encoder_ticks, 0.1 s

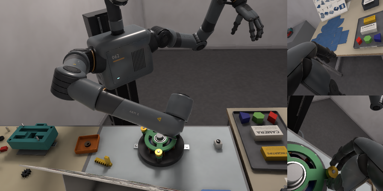R joints 98 47 -106 80 -30 71 73, 488 -9 76, 2 1 -100, -74 67 -1, 25, tips 15 25 123, 25 67 125, 6 67 124, -14 43 56. L joints -1 64 56 123 80 -113 11, 371 504 281, 0 0 -100, -100 0 0, 96, tips 17 13 122, 29 -106 123, 6 -107 125, -18 -107 121. Torso joints 588. Base. Camera 934 -372 663, -72 37 -58, 53 84 -12
3158,2578,841,2964,1703,2860,2880,25,15,25,123,25,67,125,6,67,124,-14,43,56,2037,2771,2686,3450,2960,760,2176,96,17,13,122,29,-106,123,6,-107,125,-18,-107,121,588,0,0,2048

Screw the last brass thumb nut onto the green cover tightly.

3158,2577,840,2963,1702,2861,2879,36,15,21,123,26,74,124,6,72,124,-14,42,61,2037,2771,2686,3450,2960,760,2176,96,17,13,122,29,-106,123,6,-107,125,-18,-107,121,588,0,0,2048
